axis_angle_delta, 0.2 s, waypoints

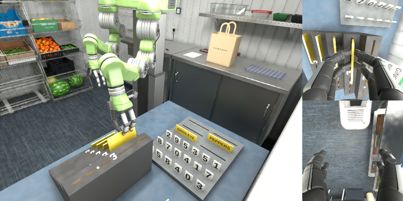R 314 -48 162, 0 0 -100, 0 100 0, 126, tips 18 -74 147, 18 74 147, -18 74 147, -18 -74 147. L 499 523 208, 2 31 -95, -3 95 30, 0, tips 18 8 146, 18 -8 146, -18 -9 145, -18 7 146. Base. Camera 819 969 678, -61 -60 -52, -72 70 4

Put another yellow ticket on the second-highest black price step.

right position: 0.0 0.0 0.0; rotation: 0.95 -0.31 0.01 0.1
left position: -0.1 0.0 -0.3; thumb: 0.0 -1.7 -0.9; index: 0.0 2.6 -1.5; middle: 0.0 2.4 -1.3; ring: 0.0 -2.4 -1.4
base: 0.0 0.0 0.0
